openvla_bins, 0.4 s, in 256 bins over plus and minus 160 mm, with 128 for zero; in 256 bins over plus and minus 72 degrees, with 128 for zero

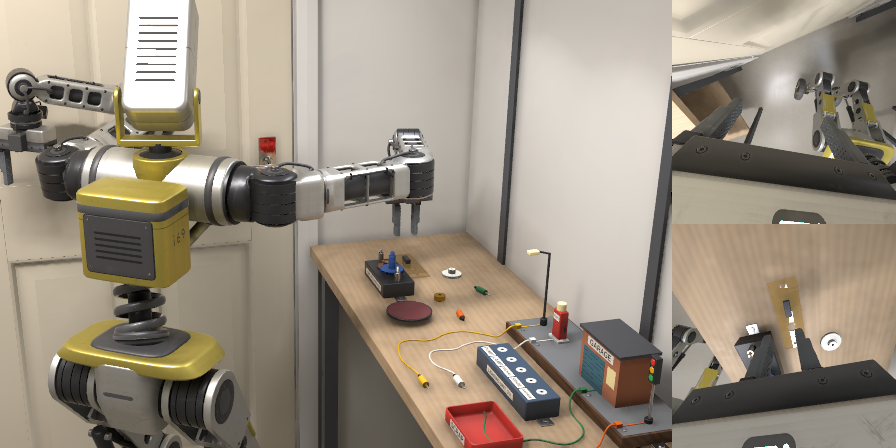R 161 13 2197, 0 94 34, 97 -9 24, 31. L -647 -90 2020, -1 94 34, 95 11 -30, 110. Base. Camera 846, 1 -94 -34

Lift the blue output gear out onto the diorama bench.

110 133 64 128 128 128 72 128 128 128 128 128 128 255 128 128 128
